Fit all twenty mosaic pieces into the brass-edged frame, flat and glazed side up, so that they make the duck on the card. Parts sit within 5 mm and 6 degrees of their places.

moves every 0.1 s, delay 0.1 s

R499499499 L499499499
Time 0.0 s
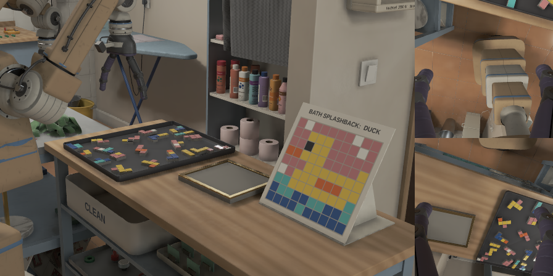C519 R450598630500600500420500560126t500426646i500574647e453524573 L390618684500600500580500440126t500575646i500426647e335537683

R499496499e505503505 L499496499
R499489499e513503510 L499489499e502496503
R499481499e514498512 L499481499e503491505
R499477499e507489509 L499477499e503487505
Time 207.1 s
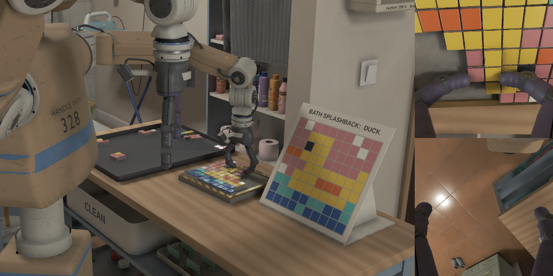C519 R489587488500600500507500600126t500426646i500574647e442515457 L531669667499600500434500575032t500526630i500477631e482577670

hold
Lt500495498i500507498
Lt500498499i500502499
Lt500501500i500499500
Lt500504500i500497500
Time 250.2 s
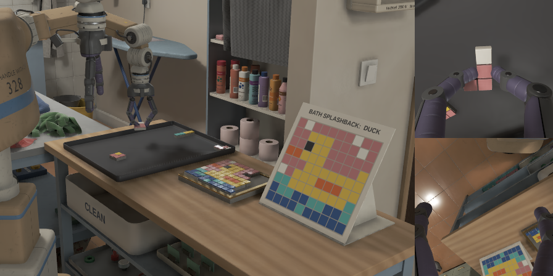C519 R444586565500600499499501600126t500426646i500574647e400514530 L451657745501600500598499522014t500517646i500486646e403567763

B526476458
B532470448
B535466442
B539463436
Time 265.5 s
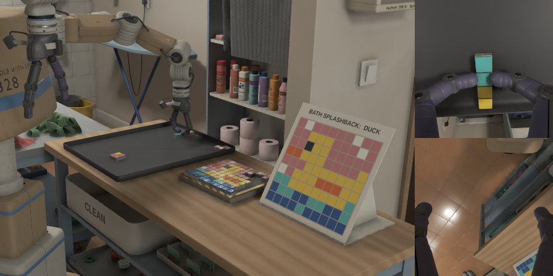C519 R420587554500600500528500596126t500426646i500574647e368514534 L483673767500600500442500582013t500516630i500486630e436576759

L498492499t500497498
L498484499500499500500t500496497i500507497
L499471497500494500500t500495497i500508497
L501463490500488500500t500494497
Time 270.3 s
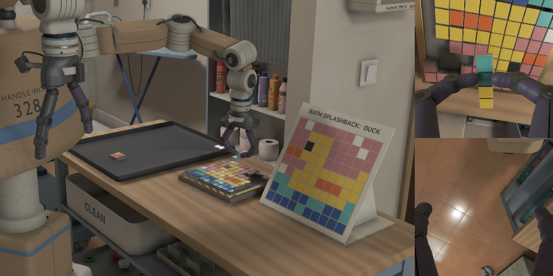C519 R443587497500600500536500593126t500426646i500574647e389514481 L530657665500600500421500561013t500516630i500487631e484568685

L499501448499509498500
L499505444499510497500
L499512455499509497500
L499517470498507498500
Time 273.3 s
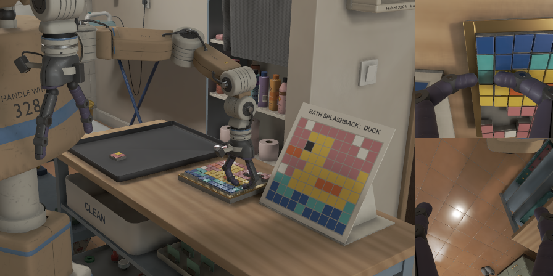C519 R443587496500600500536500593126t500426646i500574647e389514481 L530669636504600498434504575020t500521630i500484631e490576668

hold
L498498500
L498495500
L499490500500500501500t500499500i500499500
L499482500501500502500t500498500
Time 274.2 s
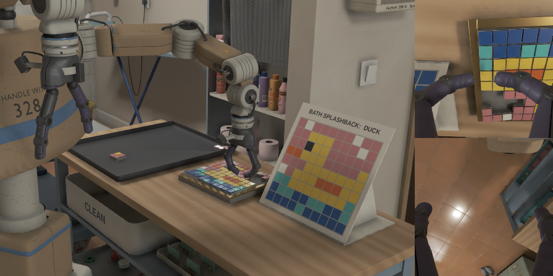C519 R443587496500600500535500593126t500426646i500574647e389514481 L530659636501600499434502575022t500520630i500481631e490569668

L499492500501500501500
hold
hold
hold
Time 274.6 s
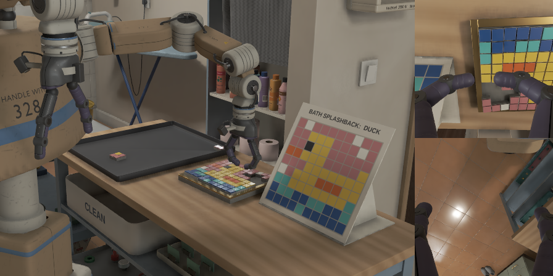C519 R443587496500600500536500593126t500426646i500574647e389514481 L530654636500600500434500575021t500519630i500481631e490565666

hold
Lt500502502i500498502
Lt500513511i500486511
Lt500532517i500466517
Lt500544514i500457514
Lt500539505i500463506
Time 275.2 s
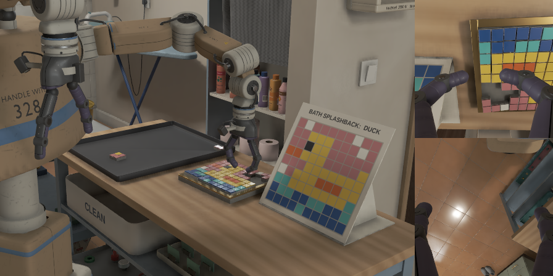C519 R443587496500600500535500593126t500426646i500574647e389514481 L530654636500600500434500575049t500533642i500467642e490565666

Lt500525499i500475499
Lt500511498
hold
hold
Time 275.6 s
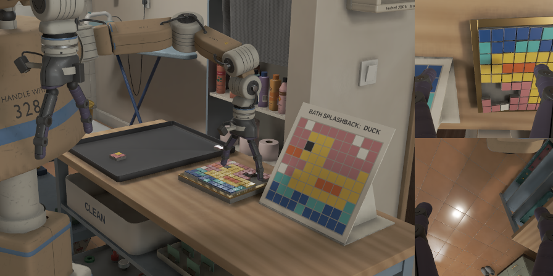C519 R443587496500600500535500593126t500426646i500574647e389514481 L530654636500600500434500575126t500574647i500428647e490565666

L497493500500501500500t500488499i500511499
L495486501500504500500
L487480505500512499500t500489499i500510499e496485510
L477479509500520500500t500493500i500511500e492481521
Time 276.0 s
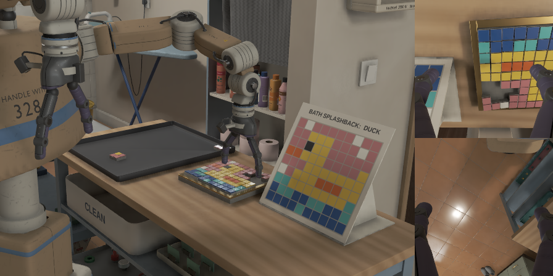C519 R443587496500600500535500593126t500426646i500574647e389514481 L529652636500600500436500577112t500564646i500436647e490563667

L467488513500524500500t500494500i500512500e490486525
L465498513500524501500t500494500i500512500
L477500508500515501500t500494500i500512500
L492500503t500493500i500512500
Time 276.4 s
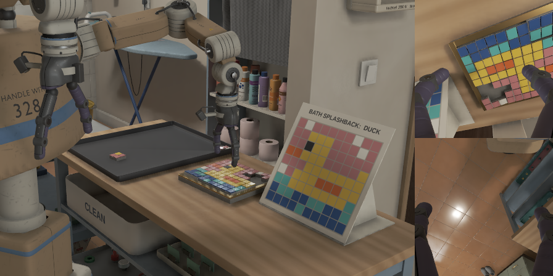C519 R442587496500600500536500593126t500426646i500574647e389514481 L517647640501600500465500594090t500556646i500449647e485557679

Lt500493500i500512500
Lt500492500i500512500
Lt500492500i500505500
Lt500492500i500505500
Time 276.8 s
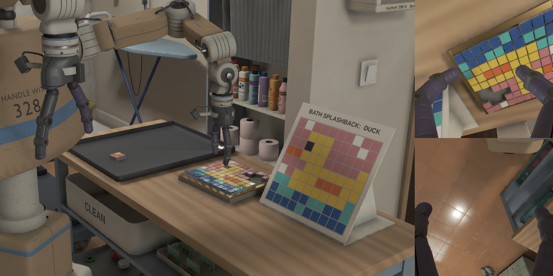C519 R443587496500600500536500593126t500426646i500574647e389514481 L516647641500600500469500595068t500547646i500463647e485557680

Lt500492500i500503500
Lt500499500
Lt500496500i500509499
Lt500495500i500501500 B496500508
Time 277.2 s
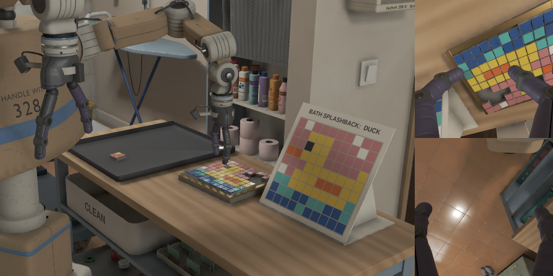C519 R443587496500600500535500593126t500426646i500574647e389514481 L515647641500600500469500595055t500539646i500467647e485557680

Lt500495500 B488501522
Lt500496500 B480501537
B473501550
B467501562
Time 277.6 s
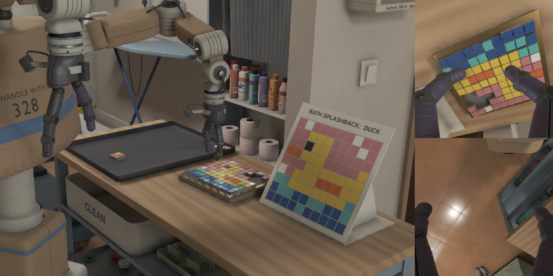C519 R444587502500600500529500596126t500426646i500574647e391514483 L508647651500600500463500593049t500534646i500469647e474557688

B465501566
B463501567
B466501562
B470501556
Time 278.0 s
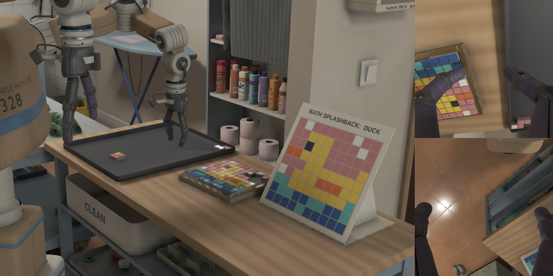C519 R445587520500600500510500599126t500426646i500574647e397514491 L479647678500600500446500584048t500533646i500468647e439557708

B477501543
B486501526
B494500511
hold
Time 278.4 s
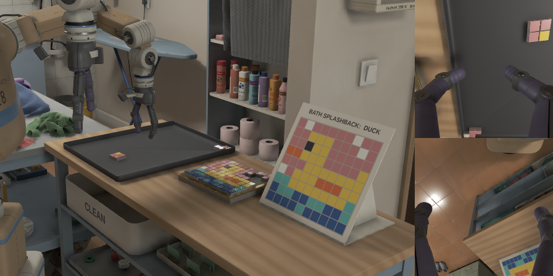C519 R444587532500600500497500600126t500426646i500574647e401514497 L457647693500600500435500576048t500533646i500468647e414557717

hold
hold
hold
hold
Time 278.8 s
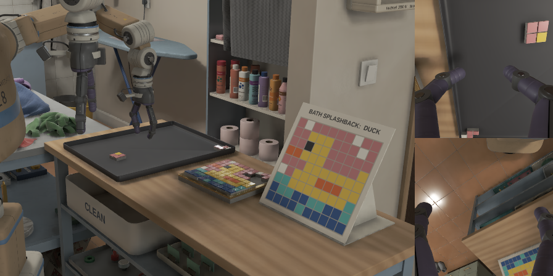C519 R445587532500600500497500600126t500426646i500574647e401514497 L456647694500600500435500576048t500533646i500468647e413557718

hold
L497499501
L484500507500499500500
L469501515500498500500
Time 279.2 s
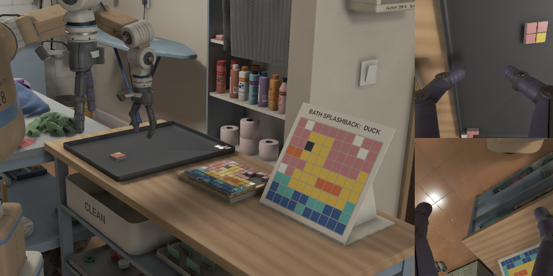C519 R445587532500600500497500600126t500426646i500574647e401514497 L456647694500600500435500576048t500533646i500468647e413557718

L460503521500498500500
L457507523500497500500
L463520520500497500500
L471533515500497500500
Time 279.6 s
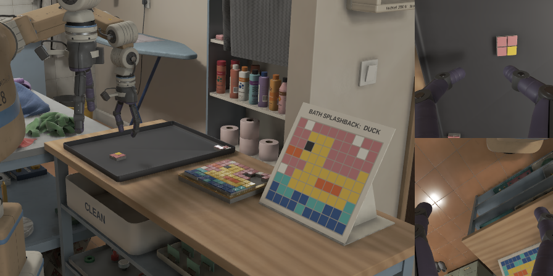C519 R445587532500600500497500600126t500426646i500574647e401514497 L441649702500600500432500573048t500533646i500468647e399561729

L483535508
L493530502500499500500
L498521500
L499512499
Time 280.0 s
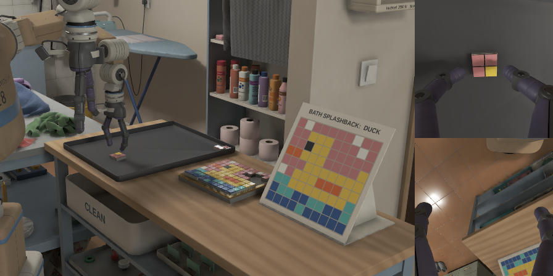C519 R445587532500600500497500600126t500426646i500574647e401514497 L433664707500600500430500571048t500533646i500468647e394568733

L499505499
hold
hold
hold
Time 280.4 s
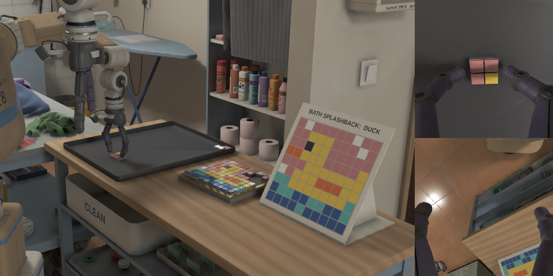C519 R445587532500600500497500600126t500426646i500574647e401514497 L433668707500600500430500571048t500533646i500468647e395570732

hold
L499502499
L498505499
L498506499
L498505499
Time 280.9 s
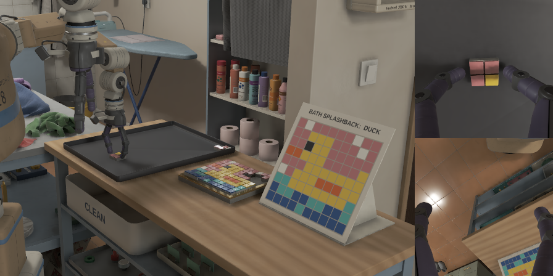C519 R445587532500600500497500600126t500426646i500574647e401514497 L433669707500600500430500571048t500533646i500468647e395570732

L499502499
hold
hold
Lt500495500i500505500
hold
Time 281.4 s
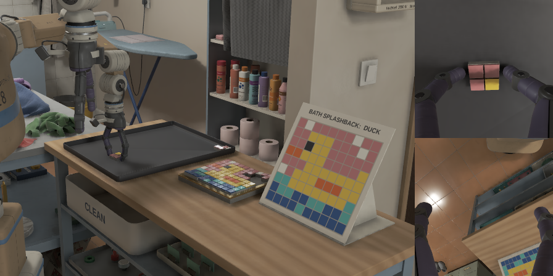C519 R445587532500600500497500600126t500426646i500574647e401514497 L432671707500600500430500571048t500533646i500468647e395571732

Lt500495500i500505500
Lt500495500i500505500
Lt500495500i500505500
Lt500499500i500502500
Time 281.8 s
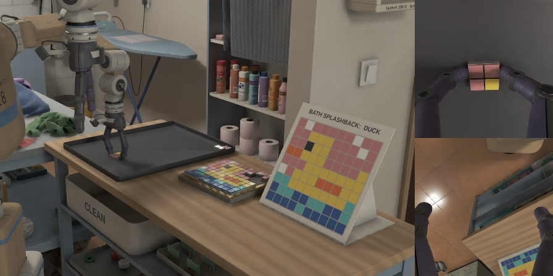C519 R445587532500600500497500600126t500426646i500574647e401514497 L432671707500600500430500571036t500527647i500474647e395571732

Lt500496498i500507498
Lt500493497i500512496
Lt500491497i500514496
hold
Lt500491498
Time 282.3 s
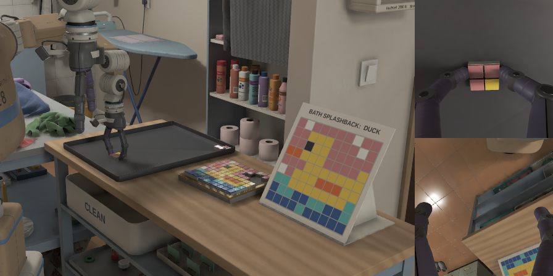C519 R445587532500600500497500600126t500426646i500574647e401514497 L432671707500600500430500571034t500526646i500475646e395571732

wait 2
L499496499
L499494499
L499491499500501500500
L499487499500505500500
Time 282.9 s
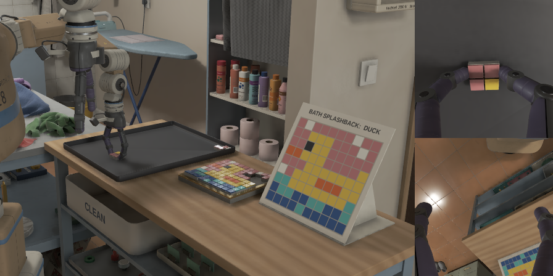C519 R445587532500600500497500600126t500426646i500574647e401514497 L432670707500600500430500571034t500526646i500475646e395571732

L500484500501517501500
L501482500501529500500
L503482500500535500500
L505484502500535501500
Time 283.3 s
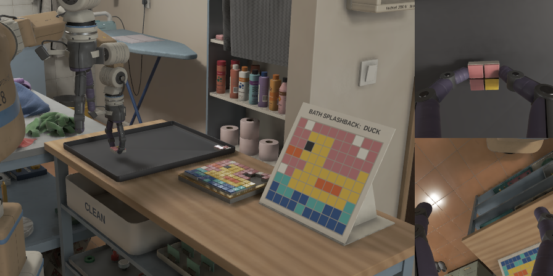C519 R445587532500600500497500600126t500426646i500574647e401514497 L433664707500600500450500587034t500526646i500475646e394568733

L509487504500535501500
L512490505500535500500
L514493506500536500500
L514496506501536500500e512492493
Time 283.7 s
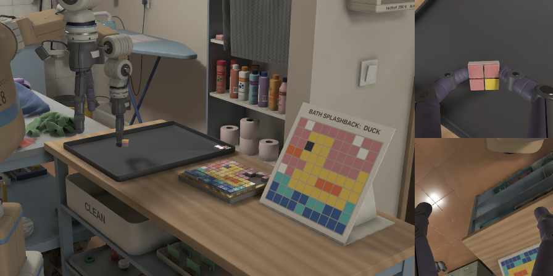C519 R445587532500600500497500600126t500426646i500574647e401514497 L437659709500600500501500600034t500526646i500475646e395566732

L514498506501535500500
L515497506500535499500
L515497506500536499500
L514498507501536500500
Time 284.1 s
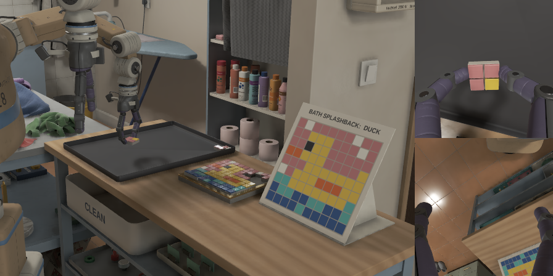C519 R445587532500600500497500600126t500426646i500574647e401515497 L444658712500600500553500585034t500526646i500475646e399564729

L514499507501535500500
L515499506500535500500
L515498506500536499500e512502492
L514497506500536499500e510505494
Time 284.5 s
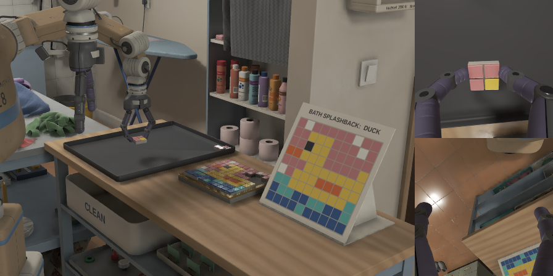C519 R445587532500600500497500600126t500426646i500574647e401515497 L451659715499600500589501545034t500526646i500475646e405563726

L514497506500534499500
L514498506501532500500
L512497505501520500500e512504491
L509495504
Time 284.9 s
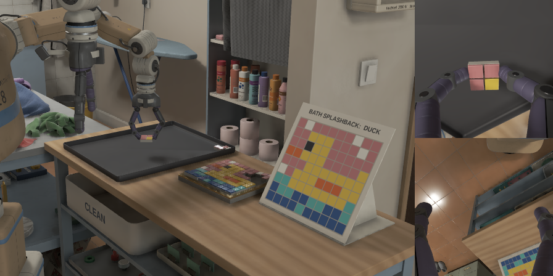C519 R445587532500600500497500600126t500426646i500574647e401514497 L458658718499600500600501495034t500526646i500475646e409564722

L504495503
L502495500
L500497499500500499500
hold
